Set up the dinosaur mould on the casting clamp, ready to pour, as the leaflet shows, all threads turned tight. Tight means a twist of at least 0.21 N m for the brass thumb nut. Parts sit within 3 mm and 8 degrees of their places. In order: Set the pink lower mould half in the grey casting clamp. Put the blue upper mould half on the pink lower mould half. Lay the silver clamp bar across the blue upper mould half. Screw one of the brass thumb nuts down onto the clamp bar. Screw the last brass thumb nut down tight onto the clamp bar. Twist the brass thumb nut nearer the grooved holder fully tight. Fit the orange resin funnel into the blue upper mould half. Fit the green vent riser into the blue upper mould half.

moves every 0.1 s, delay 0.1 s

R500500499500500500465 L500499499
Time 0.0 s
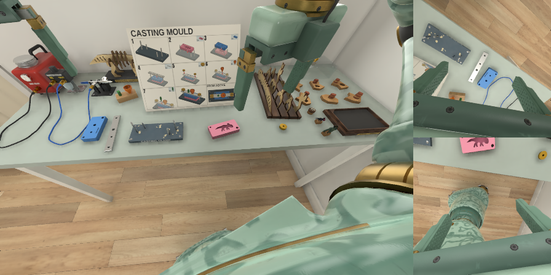C554 R532543303500600500590500543110e598516317 L426537307500600500410500457110e398499242

R499502502500503500500
R498507505500508500500
R495516511500518500500 L500500500
R492525518500529500500
R489532524500537500500
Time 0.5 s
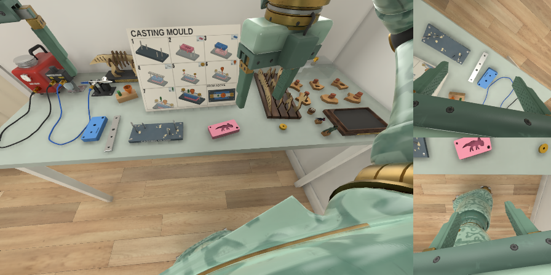C554 R530550308500600500598500518075e598520319 L426537307500600500410500457110e398499243

R488537527501541500500
R487539528501544500500
R487539529501545500500
R487539529501545500500
R487539529501544500500
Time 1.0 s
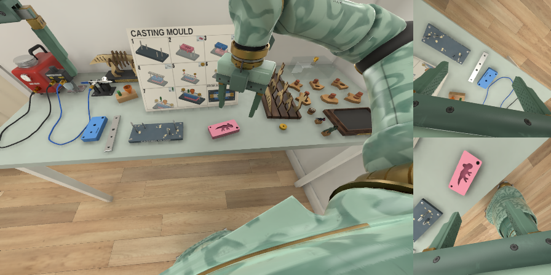C554 R524569322501600500586499448075e595531322 L426537307500600500410500457110e398499242

R487539527501542501500
R489537525501540501500
R492531519501529500500e492524502
R496522510501515500500
R498513503
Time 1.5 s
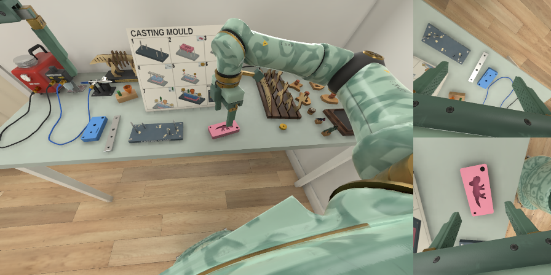C554 R518588334501600499536499407075e589544324 L426537307500600500410500457110e398499242

R500504500501501501500
R500500500
R500499500
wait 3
R500499499
hold
hold
R500505499
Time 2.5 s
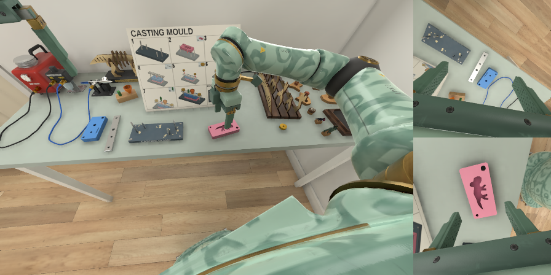C554 R518590335500600500534500406075e589546324 L426537307500600500410500457110e398499242

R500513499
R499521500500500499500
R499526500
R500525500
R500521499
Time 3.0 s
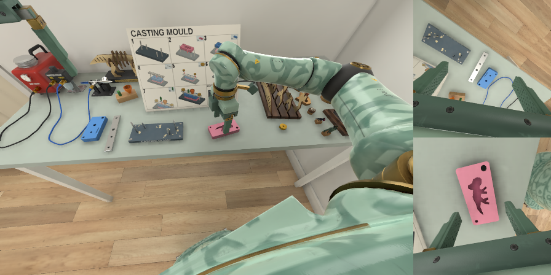C554 R517600335501600500534500406075e589552323 L426537307500600500410500457110e398499242

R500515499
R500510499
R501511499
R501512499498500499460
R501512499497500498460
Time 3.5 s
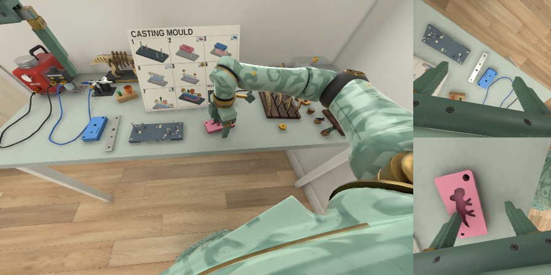C554 R517604336499600503533503406075e589554323 L426537307500600500410500457110e398499243

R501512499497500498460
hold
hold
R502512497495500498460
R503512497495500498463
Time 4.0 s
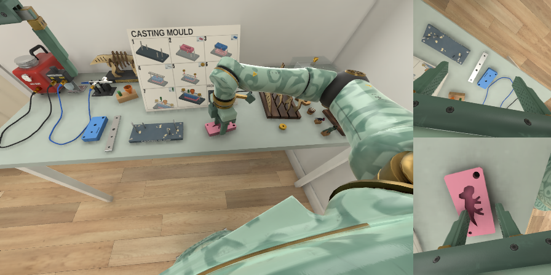C554 R516604336499600504533504406037e590554323 L426537307500600500410500457110e398499243

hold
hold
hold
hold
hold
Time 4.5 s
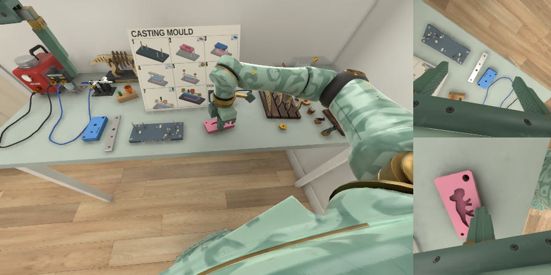C554 R516604335499600501533501406000e589554324 L426537307500600500410500457110e398499243

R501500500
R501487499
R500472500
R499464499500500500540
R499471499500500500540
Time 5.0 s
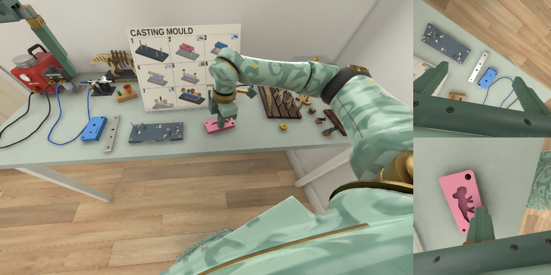C554 R517596335500600500533500406000e589548324 L426537307500600500410500457110e398499242

R500482500500500500540
R500492500500500500535
hold
R500499500
hold
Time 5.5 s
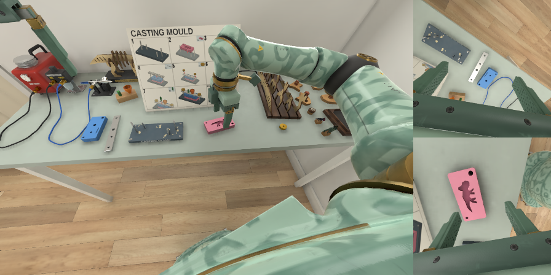C554 R516589335500600500533500406075e588545325 L426537307500600500410500457110e398499242

R500501500
R499505502
R497511506
R494519511500501500500
R492526513
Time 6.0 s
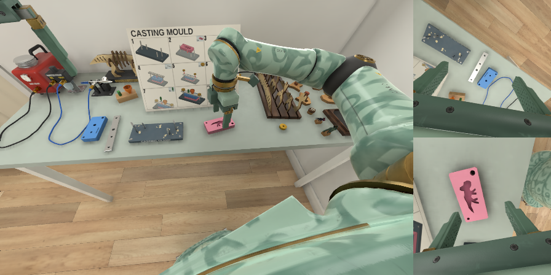C554 R515592337500600500533500406075e587548325 L426537307500600500410500457110e398499243

R494527510
R497525506e496516498
R499519502e498514498
R500512500
R500507500
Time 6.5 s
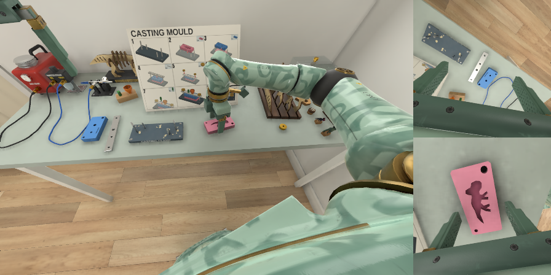C554 R513605341500600500532500405075e584554325 L426537307500600500410500457110e398499242

R500505499
hold
hold
hold
R501499500500500500460
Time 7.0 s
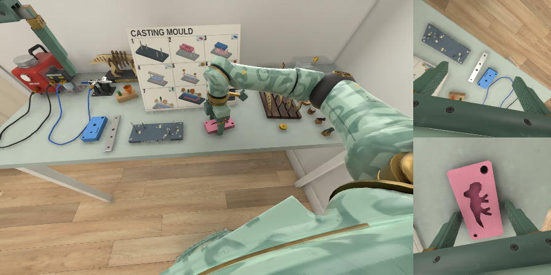C554 R513607341500600500532500405075e584555324 L426537307500600500410500457110e398499242

R501499500500500500460
R500500500500500500460
R500500500500500500490
R500500499500500500490
R500500499500500500490
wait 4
R500492500 L495502499500505500460
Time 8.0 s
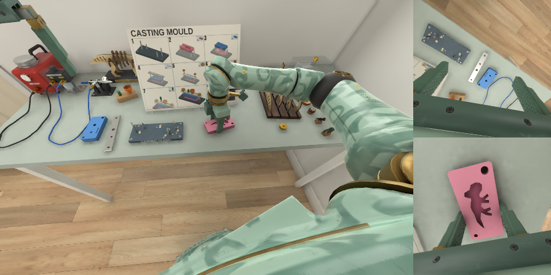C554 R513607341500600500532500405056e584555324 L426537307500600500410500457110e398499242

R499483500 L489506499500511500460
R491469499500501500500 L478513498500521500476
R481459498500502500500 L469519497500530500500
R466459496500503500500 L464521497500534500500
R453465495500504500500 L465520498500533500500
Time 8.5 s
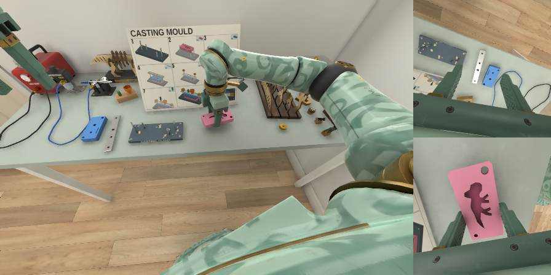C554 R507593340500600500530500405056e577547328 L416543306500600500400500491065e390509241

R445473494501505500500 L474516498500525501500
R442479494501505500500 L484510498500516501500
R441483493501505500500e439491497 L494503499500508500500
R440486493500506500500 L498500499
R439492492500507501500 L500500499
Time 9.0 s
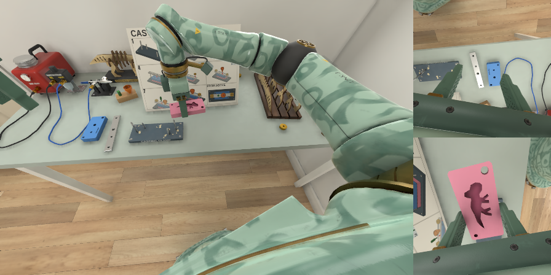C554 R481581337501600500523500403056e552541330 L406549306500600500403500525065e387516239

R439499493501507501500
R444509493501508501500
R453517493501508501500
R470519495501505501500
R486515498501502501500
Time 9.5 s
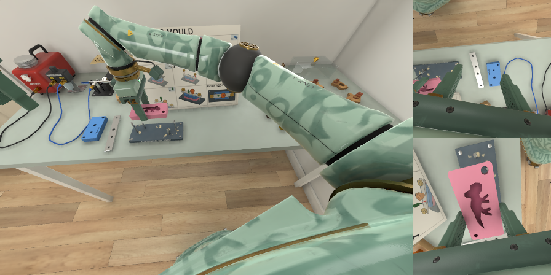C554 R450583333501600499509499400056e521539319 L406550306500600500403500525065e387516240

R496509500
R500503500
hold
hold
hold
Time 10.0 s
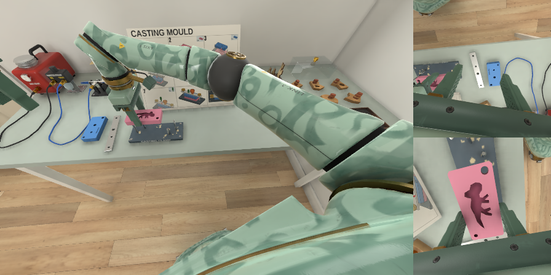C554 R446587333500600500507500400056e517541317 L406550306500600500403500525065e387516239

hold
L501499499
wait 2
L501499499
hold
R501499499
R505500499
R510503498
R513508498
R512513498
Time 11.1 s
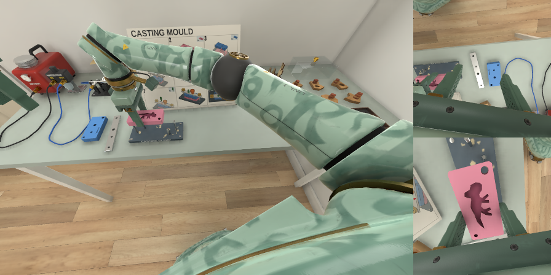C554 R449589333500600500507500400056e521543319 L406550305500600500403500525065e387516239

R508514498
R504511498
R501506498
hold
R501499500
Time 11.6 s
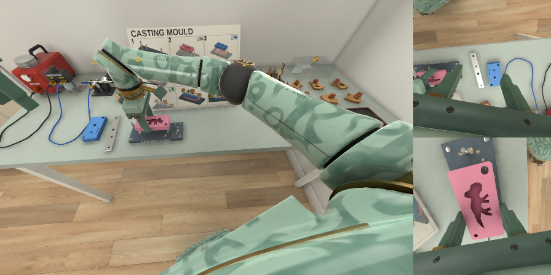C554 R452594332500600500507500400056e524547320 L406550305500600500403500525065e387516239

hold
hold
R500501499
R500503499
R500504500
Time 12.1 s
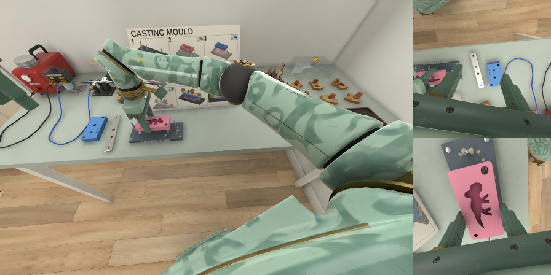C554 R452595332500600500507500400056e524547320 L406550305500600500403500525065e387516239

R501504500
R501504499
R501504499
R500505499
R501505499
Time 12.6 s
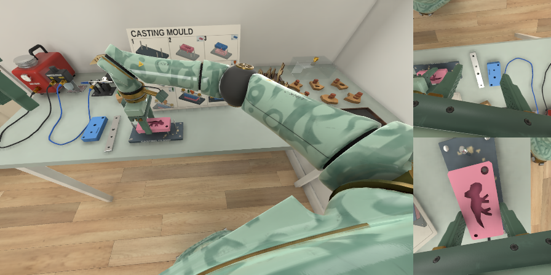C554 R452597332500600500507500400056e524549320 L406550305500600500403500525065e387516239

R501504499
R501504499
R501504499500500499500
R501504499
R501505499
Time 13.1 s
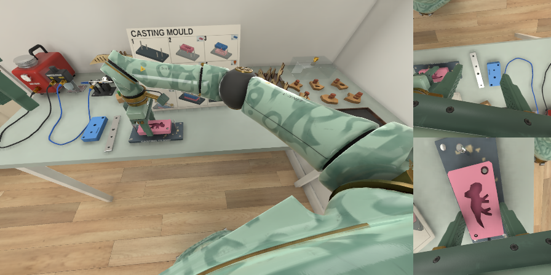C554 R452600332500600500507500400056e524550320 L406550305500600500403500525065e387516239

R501505499
R501504499
R501504499
R501504499
R501504499
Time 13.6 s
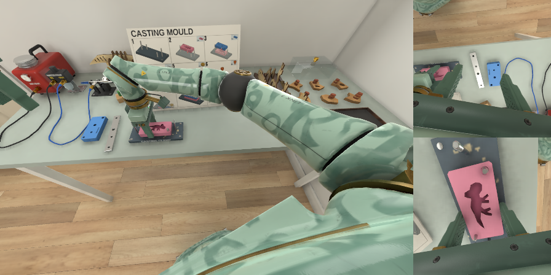C554 R452603332501600500507500400056e524552319 L406550305500600500403500525065e387516239

R501502499
hold
hold
R500499500500500500500
hold
hold
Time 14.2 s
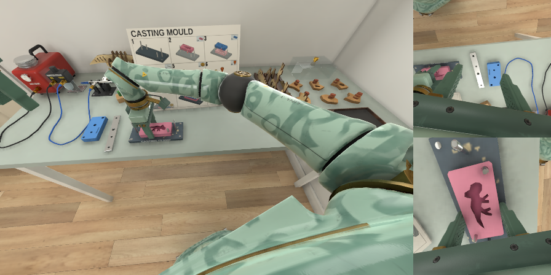C554 R452604333500600500507500400056e524552319 L406550305500600500403500525065e387516239

hold
R501499499500500500513 L498504503501499500500
R501498499 L496510508501497500500
R500493499 L493520515500494500500
R502484499e502484504 L490529522500491501500
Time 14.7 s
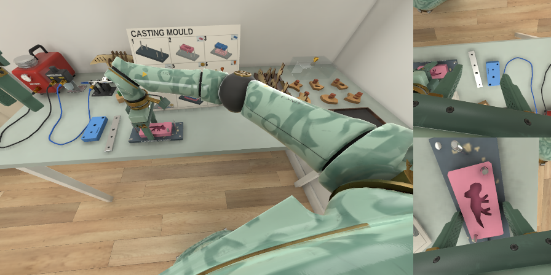C554 R452603332500600500507500400069e524552320 L404554309500600500402500520065e387519242

R512471500500495500500 L487537528500489500500
R525461502500489500500 L485541531501488500500
R542466502500481500500 L485543532501487501500
R556476503500475499468 L486543532501488501500
R564486503499470499500 L487540529501489500500
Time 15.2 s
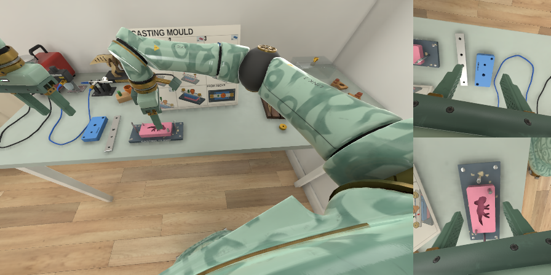C554 R468587333500600501532501405069e541540328 L396577325500600499400500498065e395532254

R566492502499467499500e565494510 L489536524501491501500
R566496501499465500500 L493527514501494501500
R567498501499463499500 L498517506
R567500501499462499500 L499507502
R566502500499461499500
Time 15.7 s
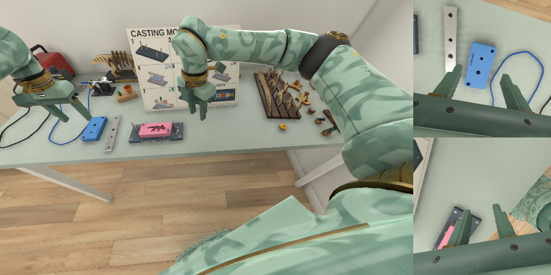C554 R503586335500600501583501444037e576536329 L393589332500600500401500489065e401539261

R563504500499462499500
R556506500499466499500
R540508500499475499500
R524509500500485499500
R511505500
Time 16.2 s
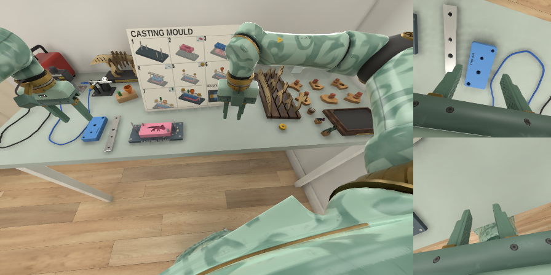C554 R528589335500600500600500493037e599535320 L393589332500600500401500489065e401539261

R504501499500498500500
hold
R500500500
L500501499
L501507499
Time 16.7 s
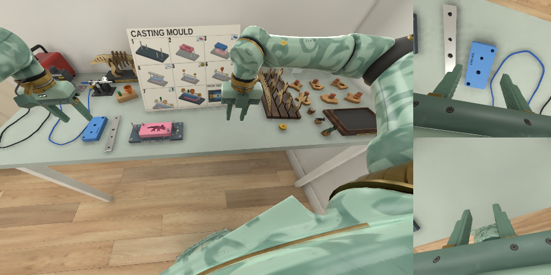C554 R529590335500600500600500495037e600535319 L393590332500600500401500489065e401539260

L501515499
L501524500
L502531500
L502529500
R500499499 L501522500
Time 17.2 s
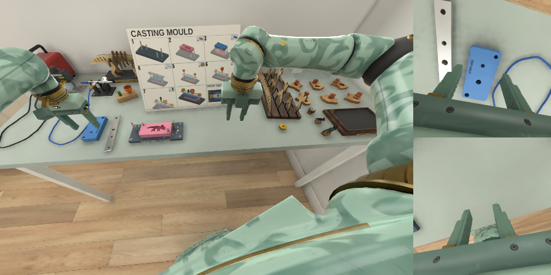C554 R529590335500600500600500495037e600535319 L393603332500600500401500489065e402546260

L500515499501499500500
L500512499
L499508499
L501504500
L501501500
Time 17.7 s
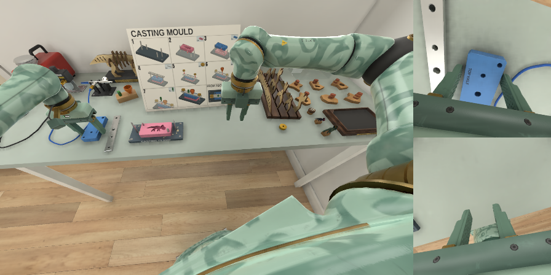C554 R529590335500600500600500495037e600535319 L393609332500600501401500489065e402549260

hold
hold
L499499499500500500460
L500499499500500500460
L500499500500500500460
L500499500500500500490
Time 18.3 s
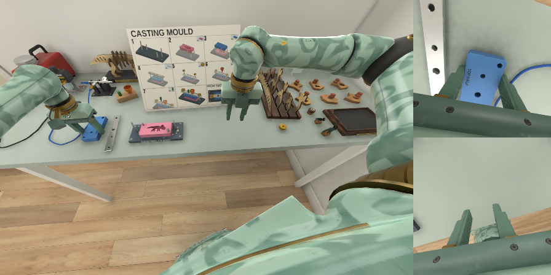C554 R529590335500600500600500495037e600535319 L393609332500600500401500489056e402549260

L500499499500500500490
L500499499500500500490
hold
hold
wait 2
L501492500
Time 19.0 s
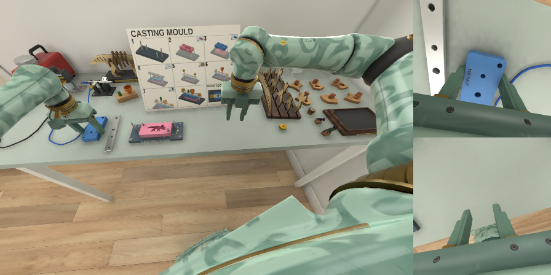C554 R529590335500600500600500495037e600535319 L393609332500600500401500488056e402549260

L502483500500501500500
L508469501500505500500
L516459503500511500500
L532461508500522500500
L548470512500531500500
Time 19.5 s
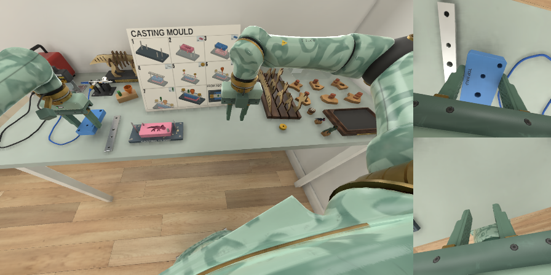C554 R529590335500600500600500495037e600535319 L397597333500600500400500497056e402544261

L556479513500538500500
L557484511500541500500
L554485504500543500500
L549484498500544500500e512495507
L542483491500545500500e505495503
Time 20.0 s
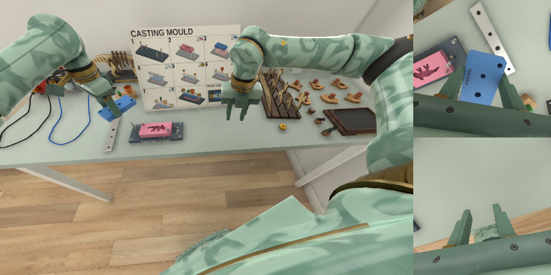C554 R529590335500600500600500495037e600535319 L427585338500600500427500568056e413539268

L537486486500544500500
L532496485500540499500
L526508486499534499500
L516514491500520500500
L506515496500507500500
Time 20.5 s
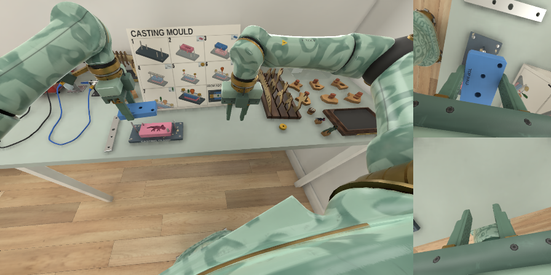C554 R529590335500600500600500495037e600535319 L444582333500600500487500599056e413541269

L501510499
hold
hold
hold
L504502500
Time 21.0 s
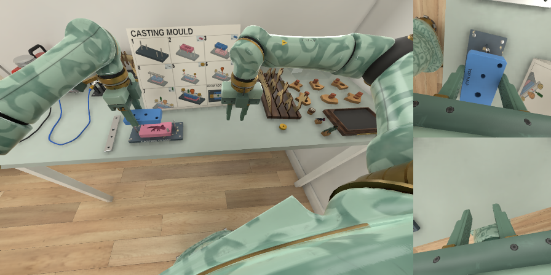C554 R529590335500600500600500495037e600535319 L445587332500600500493500600056e413545268

L508506501
L511513502500499500500
L511517502
L508516501
L503513500
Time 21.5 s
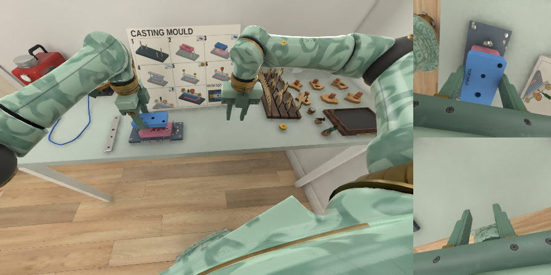C554 R529590335500600500600500495037e600535319 L450594333500600500492500600056e417549270

L501507500
hold
hold
hold
L500500499
L500502499
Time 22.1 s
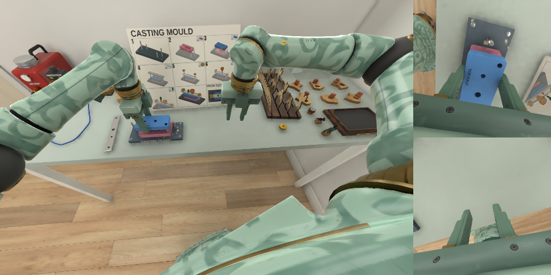C554 R529590335500600500600500495037e600535319 L450596333500600500492500600056e417550270

L500504499
L500504500
L500504500
L500504499
L500504499
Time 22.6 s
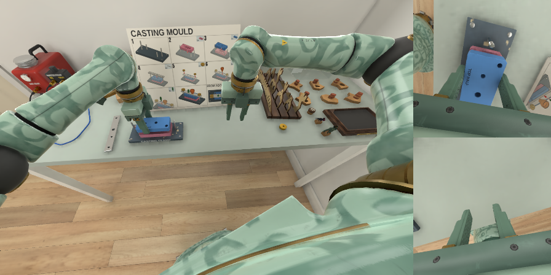C554 R529590335500600500600500495037e600535319 L450599333500600500492500600056e417552269

L500504499
L500504500
L500504500
L500503499
hold
